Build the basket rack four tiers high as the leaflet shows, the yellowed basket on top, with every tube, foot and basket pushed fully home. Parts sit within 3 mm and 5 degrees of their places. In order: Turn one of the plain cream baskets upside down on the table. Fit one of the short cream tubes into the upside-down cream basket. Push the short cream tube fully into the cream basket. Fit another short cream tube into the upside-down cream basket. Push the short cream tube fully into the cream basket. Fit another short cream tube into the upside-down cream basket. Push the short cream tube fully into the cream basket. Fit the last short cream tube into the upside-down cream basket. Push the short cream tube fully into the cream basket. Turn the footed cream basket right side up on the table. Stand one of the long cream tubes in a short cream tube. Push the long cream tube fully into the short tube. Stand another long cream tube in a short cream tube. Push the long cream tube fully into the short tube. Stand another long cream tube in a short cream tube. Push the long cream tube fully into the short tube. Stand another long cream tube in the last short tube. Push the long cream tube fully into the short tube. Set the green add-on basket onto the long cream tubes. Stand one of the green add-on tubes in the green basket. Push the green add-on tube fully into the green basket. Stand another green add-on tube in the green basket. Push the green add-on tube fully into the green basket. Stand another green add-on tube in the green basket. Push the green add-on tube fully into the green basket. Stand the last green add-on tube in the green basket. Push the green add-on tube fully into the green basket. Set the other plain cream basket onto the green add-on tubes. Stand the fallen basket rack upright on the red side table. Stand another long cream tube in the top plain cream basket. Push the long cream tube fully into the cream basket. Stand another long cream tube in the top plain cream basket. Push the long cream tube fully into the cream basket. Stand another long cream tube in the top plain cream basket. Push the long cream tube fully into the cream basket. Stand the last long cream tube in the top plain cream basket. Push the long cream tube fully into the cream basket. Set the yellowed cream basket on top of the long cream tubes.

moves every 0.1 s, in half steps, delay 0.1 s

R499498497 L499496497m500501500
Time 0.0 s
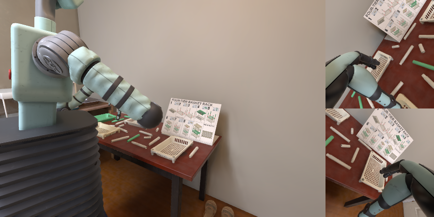C513 R453556443500600500578500563081t513490603i518589604m503590605e485535378 L417557527500600500422500438081t513510603i518411604m503410605e342557494

R509492504503504499500 L509492493499502497500t500494501i500506501m500506500
R528486511503510497500e516480504 L526486485499506493500t500489501i500511501m500512500
R548480520507520494500e527462507 L545476475497512486500t500488501i500512501m500512500
R569474526512528492500e526462504 L564468466495516481500t500488500i500511500m500512500
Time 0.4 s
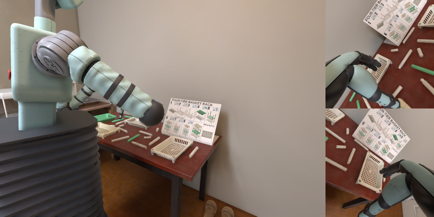C513 R459554446502600503583497556081t513490603i518589604m503590605e488530379 L423555524506600498419503441067t513500605i518422606m503421605e346557494

R575472527515530489500 L575464460496518479500t500489500i500511500m500512500
R575476522516530487500 L576464458496520479500t500489500i500510500m500511500
R572478519518530488500 L576462458495520481500t500495500i500502500m500501500
R569480516521530487500 L576462458495518481500t501485498i500508499m500504499
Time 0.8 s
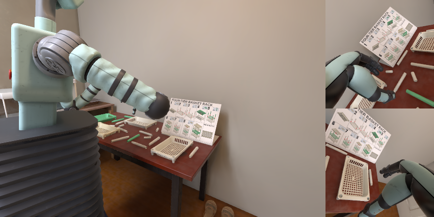C513 R474550452510599511592486537081t513490603i518589604m503590605e490526379 L438548516518598494413513452044t513489605i518433606m504433605e354557495

R565482510521528485500 L575462460495516481500t500497500i500503500m500503500
R561484504521528485500 L573464461494516482500t500493499i500507499m500505499e557492493
R558488500523526486500 L559470468497514486500t499504500i500499500m500501500
R555490497524526484500e480530481 L538480477498510490500
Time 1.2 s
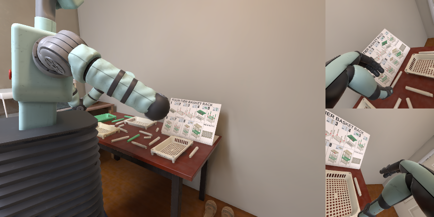C513 R489546454523594523595473513081t513490603i518589604m503590605e490527377 L455541508529595487410522462032t513482604i518438605m504436605e367555495

R551492491524524484500e479532478 L519488486
R547494487525522482500 L504492495499502497500
R542498483527522481500 L498496499
R538498477527520481500
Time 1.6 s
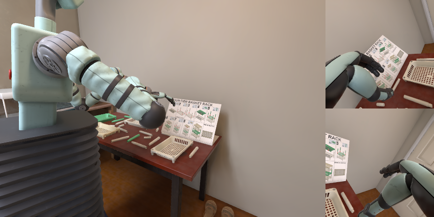C513 R502545453539585535592462490081t513490603i518589604m503590605e487533372 L459539505531594485410525465037t512486604i518436605m504435605e371554495

R533500473527518481500
R528502468527516481500
R523506464527516481500
R521508461528514484500
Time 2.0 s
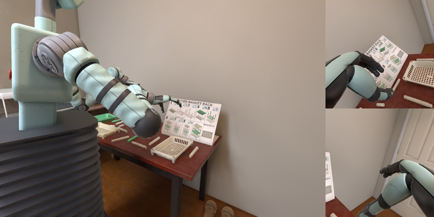C513 R510545447555570545584454469081t513490603i518589604m503590605e483537364 L459539505532594485410525465037t512486604i518436605m504435605e371554495

R512506466523510486500
R505504476515506489500
R502502486507504494500
hold
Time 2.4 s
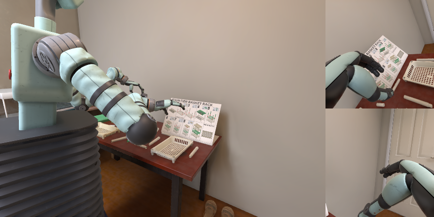C513 R513547441564558551577453457081t513490603i518589604m503590605e480539356 L459539505532594485410525465037t512486604i518436605m504435605e371554495

R498496499501500498500
hold
hold
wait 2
R496494498 L496494498
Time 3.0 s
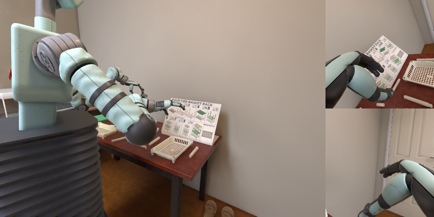C513 R513547440565557551576452456081t513490603i518589604m503590605e480539356 L459539505532594485410525465037t512486604i518436605m504435605e371554495

hold
hold
hold
R498504499e495512502 L498504499e496502509
R497518501499500502500e481542503 L500518500e489512528
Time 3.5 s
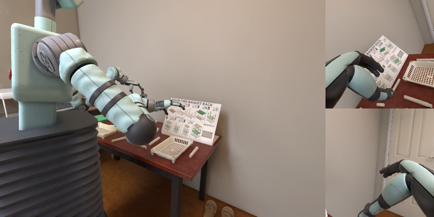C513 R513547440565557551576453456081t513490603i518589604m503590605e480539356 L459539505532594485410525465037t512486604i518436605m504435605e371554495

R499534502e472572504 L500534500e488524540
R500546500e469584502 L499546502e486534544
R500554500e469584502 L499554502e485536541
R498548499e475576503 L498548499500500500500e489536537
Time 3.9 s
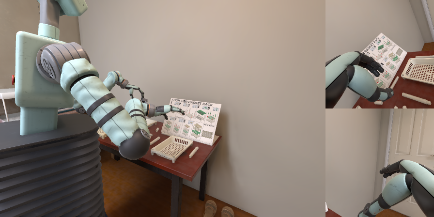C513 R513555441564558550577453457081t513490603i518589604m503590605e474552356 L459547505531594485410525465037t512486604i518436605m504435605e368559502

R496538498e482568506 L496538498e499534534
R498534499e484566507 L499534497e501534535
R499536497e484566508 L498534499e500532537
R498536499e481568509 L498534499e498530540
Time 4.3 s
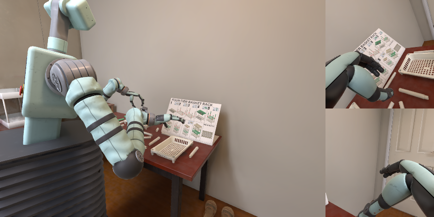C513 R513565441564558550577453456081t513490603i518589604m503590605e470568356 L459557505531594485410524465037t512486604i518436605m504435605e366567510

R498526499e479568513 L498528499e502524546
R497514497e479566515 L496514498e507514551
R497500497e482540512 L497498497e503494540
R498492499502502496500 L499492497501500498500e497488518
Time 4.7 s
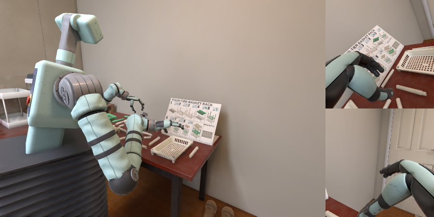C513 R513572440564558551577453457081t513490603i518589604m503590605e465583358 L459564505531594485410524465037t512486604i518436605m504435605e366572520

hold
hold
hold
L512510496501508498500
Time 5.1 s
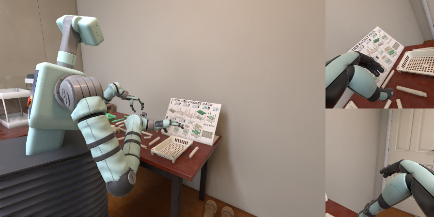C513 R512571440565557550576452456081t513490603i518589604m503590605e463584359 L459563505532594486410525465037t512486604i518436605m504435605e366571523

L526520489503516497500
L540532482507524494500
L550540478508532492500
L555544477508534490500
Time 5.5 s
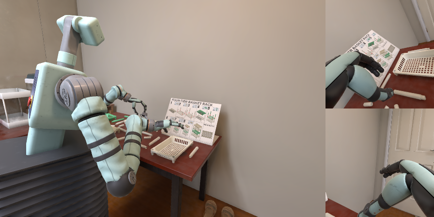C513 R513571441565557550576452456081t513490603i518589604m503590605e463584359 L464568503532593484407528476038t512486604i518436605m504435605e367572521

L557544476508534490500
L557544476508534490500
L556544475508534490500
L556544475508534490500
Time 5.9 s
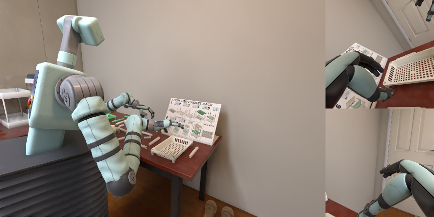C513 R513571441565557550576453456081t513490603i518589604m503590605e463584359 L479579497534592481407535506038t512486604i518436605m504435605e376572519

L557544476508534490500e550494488
L557544478508534490500
L556544475508534490500
L550544478508532490500
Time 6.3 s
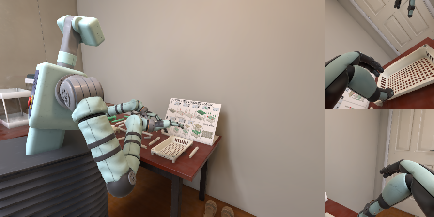C513 R513571440565557550576453456081t513490603i518589604m503590605e463585359 L490589493534592479413539529038t512486604i518436605m504435605e384571517

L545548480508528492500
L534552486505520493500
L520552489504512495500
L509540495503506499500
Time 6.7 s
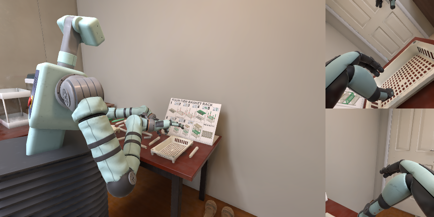C513 R513571440565557550576453456081t513490603i518589604m503590605e463585359 L501600489534591476423542549038t512486604i518436605m504435605e396569511

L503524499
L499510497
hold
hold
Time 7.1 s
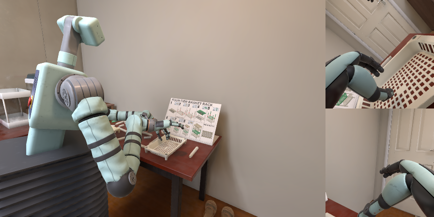C513 R513571440565557550576453456081t513490603i518589604m503590605e463585359 L502607488534591476425542551038t512486604i518436605m504435605e399570507

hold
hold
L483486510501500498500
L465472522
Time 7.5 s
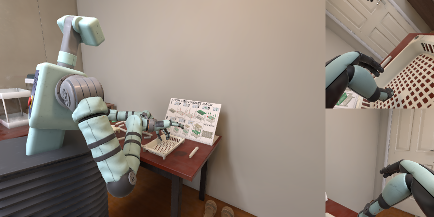C513 R513571440565557550576453456081t513490603i518589604m503590605e463585359 L502607488534591476425542551038t512486604i518436605m504435605e399570507

L448462532
L438460539
L454490528498500499500
L477524514
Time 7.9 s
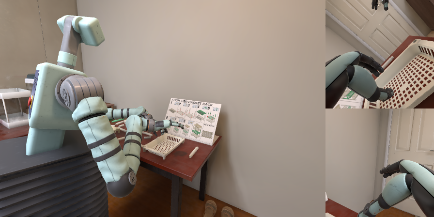C513 R513571440565557550576453456081t513490603i518589604m503590605e463585359 L492600495535591477425542551038t512486604i518436605m504435605e388570515

L491532505
L497524501
L498512499
hold
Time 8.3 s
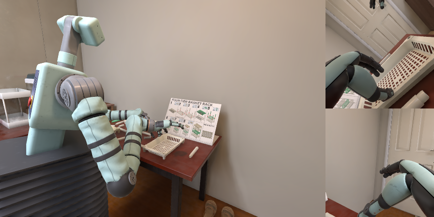C513 R513572440565557550576453456081t513490603i518589604m503590605e463585359 L489606497535590476425543551038t512486604i518436605m504435605e385573514

hold
hold
L498504499
L499512497
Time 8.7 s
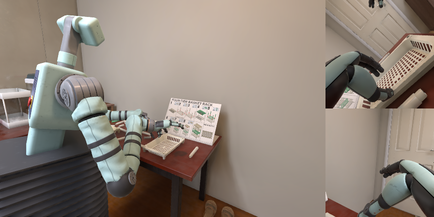C513 R513571440565557550576453456081t513490603i518589604m503590605e463585359 L489608497535590476425543551038t512486604i518436605m504435605e385573514

L499520497
L499526497
L498526499
L498522499
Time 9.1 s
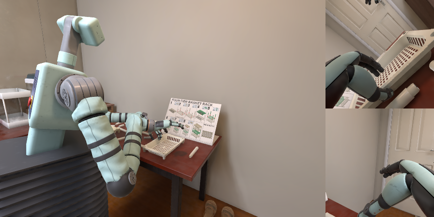C513 R513571440565557550576453456081t513490603i518589604m503590605e463585359 L489613497535590476425543551038t512486604i518436605m504435605e386574512

L498516499
L498508499
hold
hold
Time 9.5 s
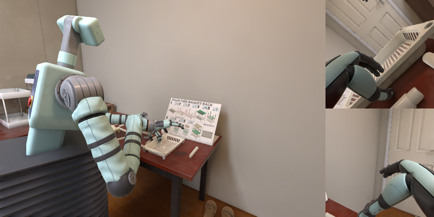C513 R513571440565557550576453456081t513490603i518589604m503590605e463585359 L489616497535590476425543551038t512486604i518436605m504435605e387575510

hold
Lt500497500i500504500m500503500
Lt500496500i500505500m500504500
Lt500496500i500505500m500504500
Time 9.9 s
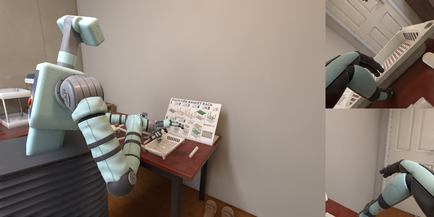C513 R513571440565557550576453456081t513490603i518589604m503590605e463585359 L489616497535590476425543551035t512485604i518438605m504437605e387575510

Lt500496500i500505500m500504500
Li500505500m500504500
Lt500497500i500505500m500504500
Lt500497500i500505500m500504500
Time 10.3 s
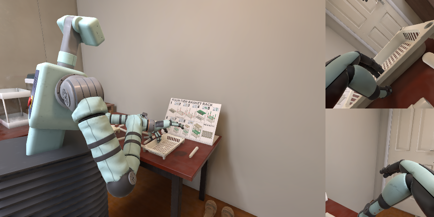C513 R513571440565557550576453456081t513490603i518589604m503590605e463585359 L489616497535590476425543551024t513480604i518445605m504443605e387575510

Lt500497500i500505500m500504500
Lt500497500i500505500m500504500
Lt500497500i500505500m500504500
Lt500496500i500505500m500504500
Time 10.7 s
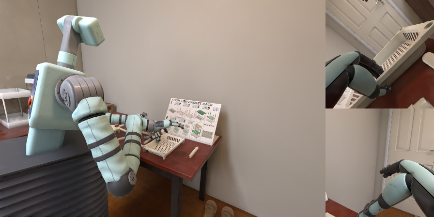C513 R513571440565557550576453456081t513490603i518589604m503590605e463585359 L489616497535590476425543551016t513477604i518450605m504447605e387575510

Li500505500m500504500
Lt500496500i500506500m500504500
Lt500496500m500504500
Lt500496500m500504500
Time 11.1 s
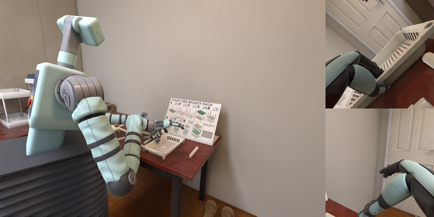C513 R513571440565557550576453456081t513490603i518589604m503590605e463585359 L489616497535590476425543551007t513473604i518456606m504452605e387575510

Lt500496500m500505500
Lt500496500m500505500
Lt500494498i499507497m500501499
Lt502484493i498515493m500503497
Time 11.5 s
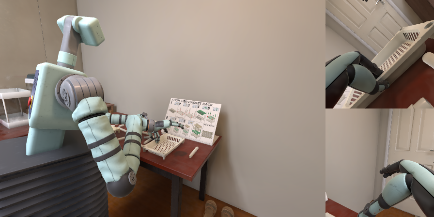C513 R513571440565557550576453456081t513490603i518589604m503590605e463585359 L489616497535590476425543551001t513470605i518457606m504457605e387575510

Lt503474487i498520489m500506495
Li497520490m500507496
Li497520489
Li497521489m501506497
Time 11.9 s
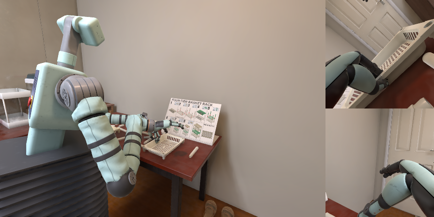C513 R513571440565557550576453456081t513490603i518589604m503590605e463585359 L489616497535590476425543551000t513467603i518458605m503457604e387575510

hold
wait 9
L498492499501500498500
L498484499498500495500
L497474501495500491500
